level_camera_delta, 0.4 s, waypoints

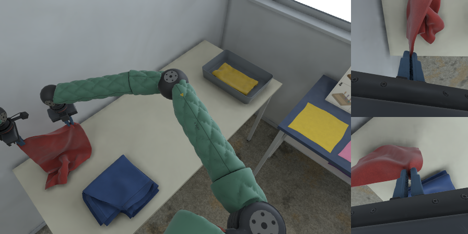R -512 937 650, -3 100 4, 88 0 48, 7. L -705 937 544, -2 100 4, 52 5 -85, 3. Base. Camera 1219, 0 81 59, 100 1 0

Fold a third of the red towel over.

R500500500500500500499 L500500500500500500497
